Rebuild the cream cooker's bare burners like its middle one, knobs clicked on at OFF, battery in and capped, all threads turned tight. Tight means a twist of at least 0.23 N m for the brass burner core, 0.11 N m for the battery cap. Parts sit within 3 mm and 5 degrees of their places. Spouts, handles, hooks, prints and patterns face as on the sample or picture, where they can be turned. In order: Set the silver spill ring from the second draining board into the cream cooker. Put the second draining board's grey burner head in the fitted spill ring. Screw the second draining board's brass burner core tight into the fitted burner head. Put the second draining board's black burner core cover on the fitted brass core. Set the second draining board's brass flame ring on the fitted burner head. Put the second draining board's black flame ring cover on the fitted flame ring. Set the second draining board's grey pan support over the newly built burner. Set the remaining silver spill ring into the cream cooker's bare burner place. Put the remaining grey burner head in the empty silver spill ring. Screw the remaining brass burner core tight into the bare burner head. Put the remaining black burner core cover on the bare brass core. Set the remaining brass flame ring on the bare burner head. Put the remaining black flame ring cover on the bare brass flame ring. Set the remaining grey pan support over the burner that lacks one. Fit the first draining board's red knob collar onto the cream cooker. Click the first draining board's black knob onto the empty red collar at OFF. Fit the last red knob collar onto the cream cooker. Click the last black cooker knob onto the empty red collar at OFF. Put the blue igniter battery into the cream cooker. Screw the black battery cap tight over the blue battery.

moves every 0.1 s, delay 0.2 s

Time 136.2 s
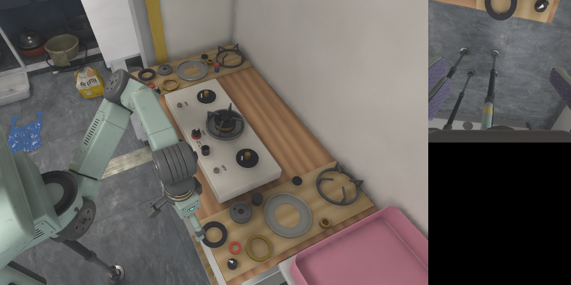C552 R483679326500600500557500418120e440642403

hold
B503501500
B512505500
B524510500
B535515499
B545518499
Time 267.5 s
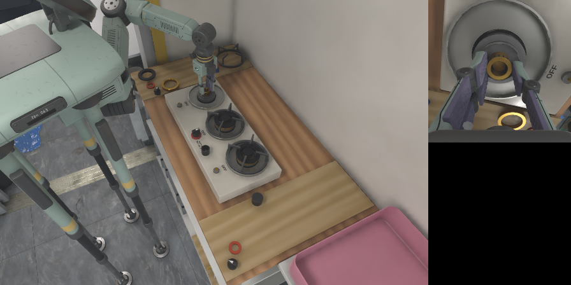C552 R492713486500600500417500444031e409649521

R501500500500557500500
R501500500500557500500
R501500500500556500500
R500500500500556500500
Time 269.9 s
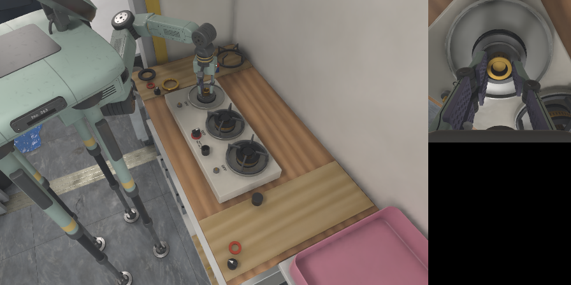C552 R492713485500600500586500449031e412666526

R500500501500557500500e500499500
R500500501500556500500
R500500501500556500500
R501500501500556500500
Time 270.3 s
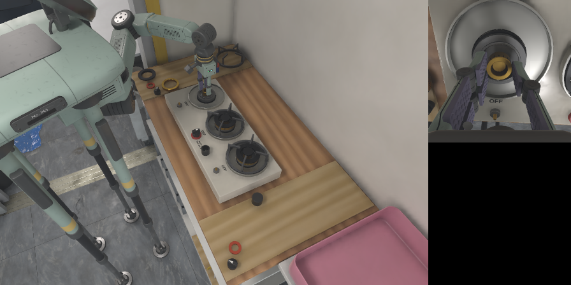C552 R492713485500600500530500404031e412667526

R501500501500548500500e504512502
R501500501500526500500
hold
hold
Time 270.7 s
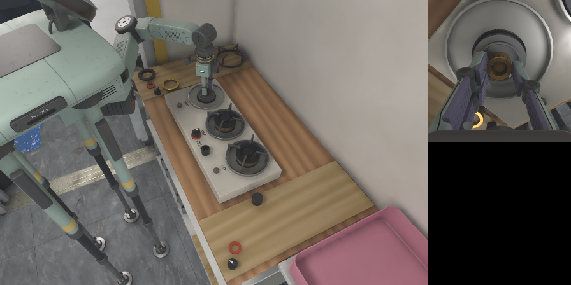C552 R492713485500600500467500406031e414672527

R500500500500500500500
hold
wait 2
R500500500500500500510
hold
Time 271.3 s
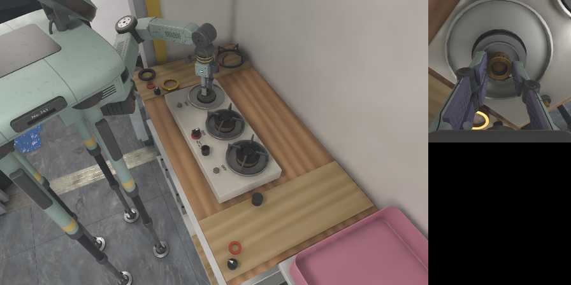C552 R492713485500600500466500406031e414672527

hold
hold
R500500500500499500500
R500499500500485500500
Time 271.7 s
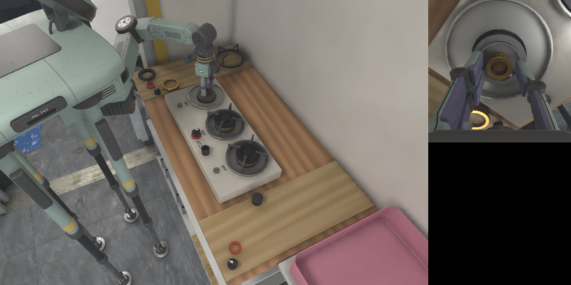C552 R492713485500600500466500406041e414672527

R501499501500462500500
R501500501500447499500
R500501501500444500500
R499501500500444500500
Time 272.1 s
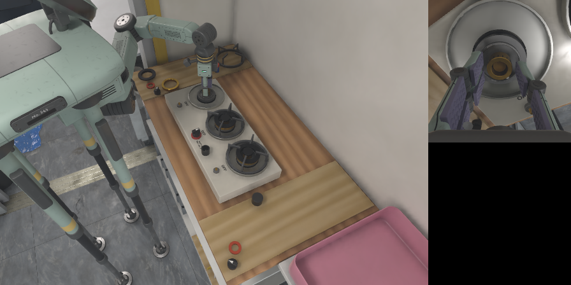C552 R492713486500600500512500401041e413668526

R500500499500442500500
R500499500500443500500
R500499500500442500500
R500500500500443500500
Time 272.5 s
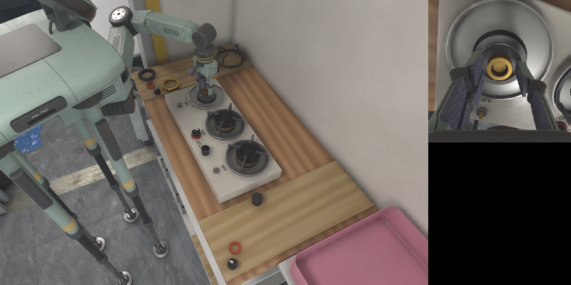C552 R492713486500600500587500451041e411660524

R500500500500442500500e496482494
R500500500500444500500e498493498
R500500500500443499500e499500500
R500500500500444499500e499501501
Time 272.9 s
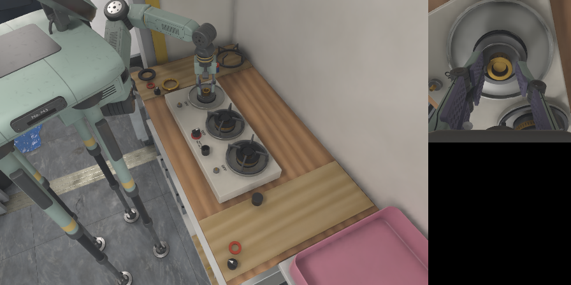C552 R492713486500600500594500533041e409653522

R500500500500443500500e499495498
R500500500500443500500e501499500
R500500500500442500500e500498499
R500500500500443500500e500502501
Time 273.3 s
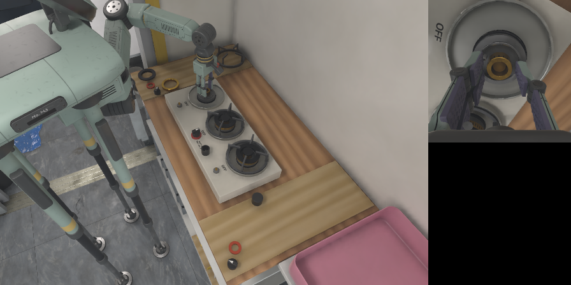C552 R492713486500600500548500588041e409652522

R500500501500444500500e500499500
R500500500500442500500e500502501
R500500500500443500500e500498499
R500500500500444500500e500502501
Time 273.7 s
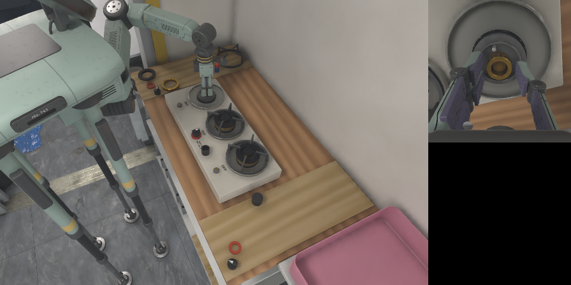C552 R492713486500600500455500589041e409652522

R500500500500443500500e500499500
R500500500500444500500e500501501
R500500500500443500500e500498499
R500500500500442500500e500502501
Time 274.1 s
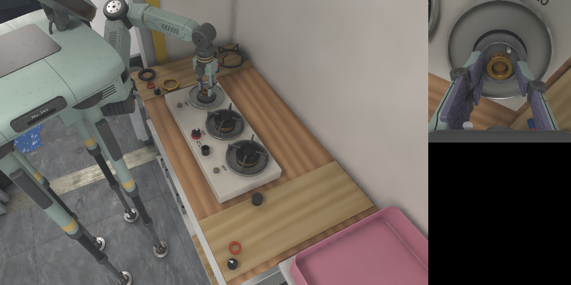C552 R492713486500600500407500537041e409652522

R500500500500443500500
R500500500500458500500e499490496
R499500500500481500500
R500500500
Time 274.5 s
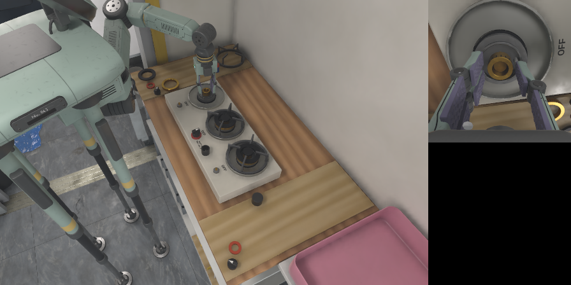C552 R492713486500600500408500462041e409650521

R500500500500500500500
hold
R500500500500500500482
hold
hold
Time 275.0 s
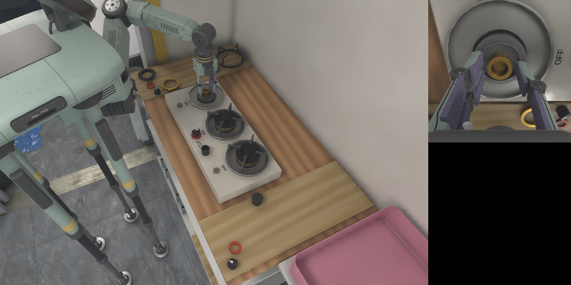C552 R492713486500600500409500458041e409650521

hold
hold
hold
hold
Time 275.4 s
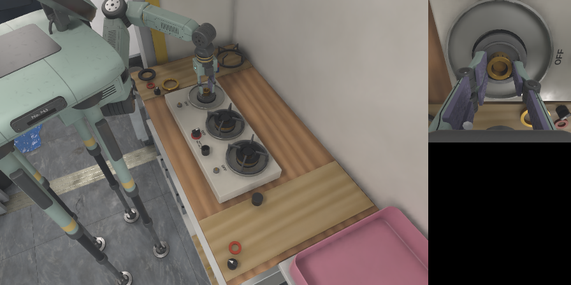C552 R492713486500600500409500458032e409650521

R500500500500514500500
R500500500500535500500
R500500500500549500500
R500500500500553500500
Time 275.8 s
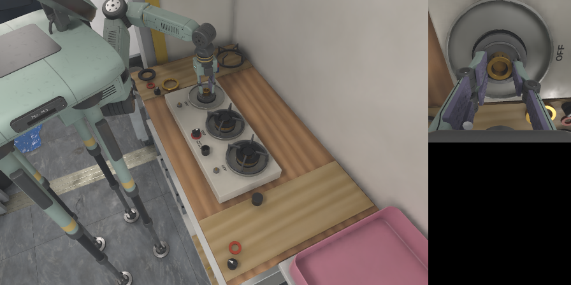C552 R492713486500600500402500480032e409652522

R500500500500552500500e505523507
R500500500500554500500
R500500500500554500500
R500500500500554500500
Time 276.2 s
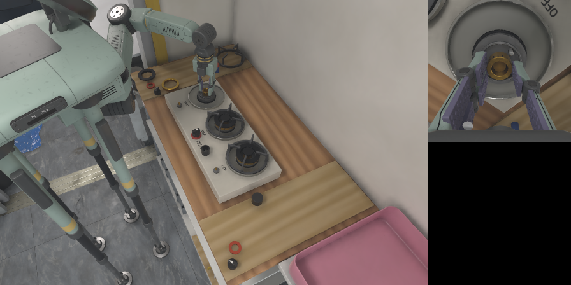C552 R492713486500600500416500555031e411662525

R500500500500553500500e503510502
R500500500500553500500e501501500
R500500500500553500500
R500500500500554500500e499498500
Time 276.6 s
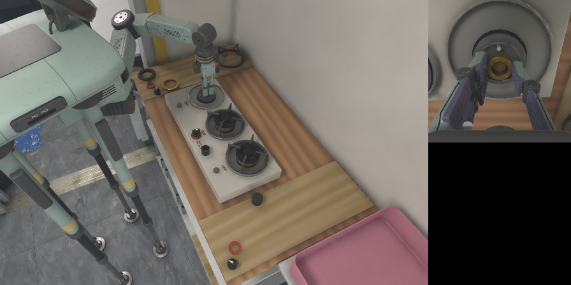C552 R492713486500600500480500598031e412666526

R500500500500553500500
R500500501500553500500e501503501
R500500501500554500500e499496499
R500500501500553500500
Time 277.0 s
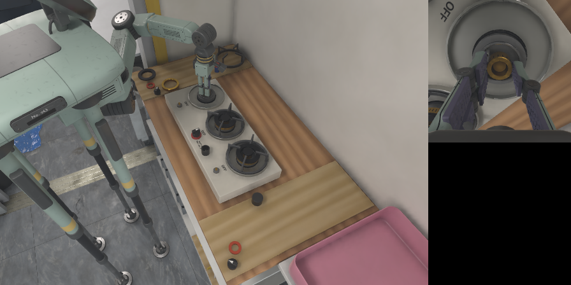C552 R492713485500600500555500583031e413667526

R500500501500543500500
R500500501500530500500e500501500
R500500501500520500500e497488498
R500500501500518500500
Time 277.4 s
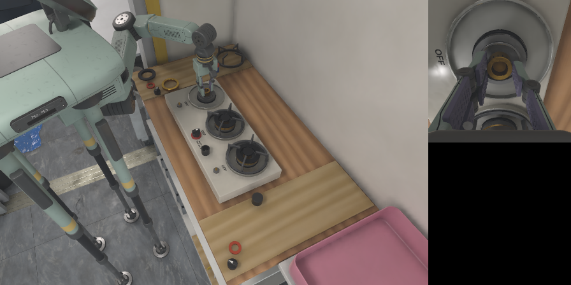C552 R492713485500600500594500535031e413668526

R500500501500518500500e499497500
R500500501500518500500
R500500501500526500500
R500500501500540500500e500499500
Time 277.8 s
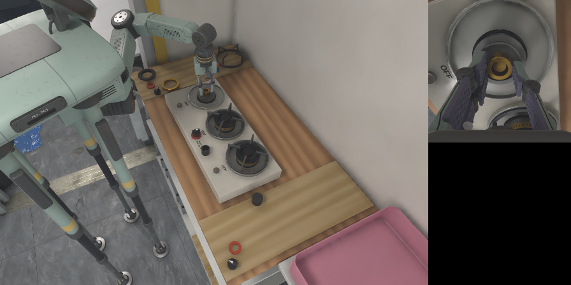C552 R492714485500600500600500509031e412666526

R500500501500549500500e500498500
R500500501500553500500e501503501
R500500501500554500500e499498500
R500500501500554500500
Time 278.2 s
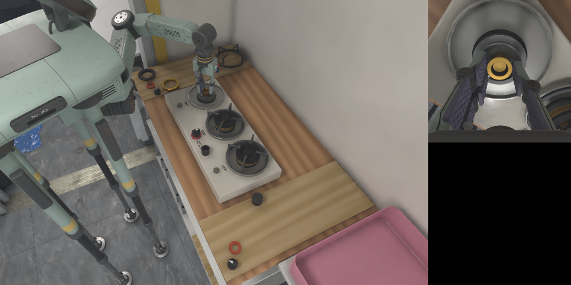C552 R492714485500600500584500445031e412667526

R499500500500480500500e501503501
hold
hold
hold
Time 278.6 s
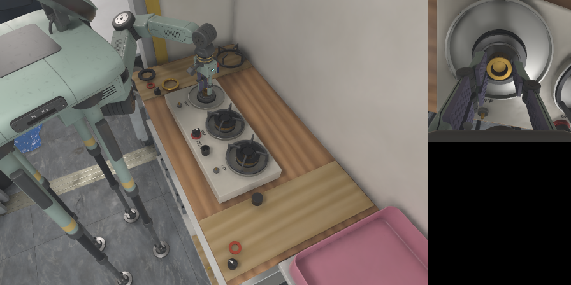C552 R492714485500600499582500443031e413667526

hold
R500498500500513500490e499492499
R500498500500525500500e497488498
R499498500500519500500
